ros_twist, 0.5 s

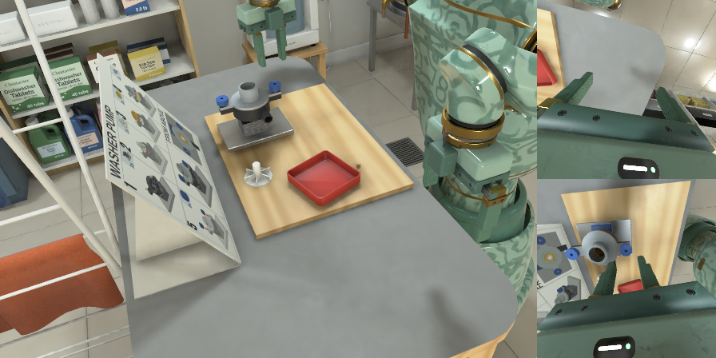R 492 -150 190, 0 0 -100, -99 -16 0, 38. L 392 365 169, 0 0 -100, 0 100 0, 110. Base. Camera 736 750 658, -16 -74 -66, -94 31 -11

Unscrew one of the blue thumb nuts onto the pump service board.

right_twist: {linear: {x: 0.001, y: -0.004, z: -0.040}, angular: {x: 0.00, y: 0.00, z: -0.93}}
right_gripper: {position: 0.038}
left_twist: {linear: {x: 0.000, y: 0.000, z: 0.000}, angular: {x: 0.00, y: 0.00, z: 0.00}}
left_gripper: {position: 0.110}
cmd_vel: {linear: {x: 0.000, y: 0.000}, angular: {z: 0.000}}
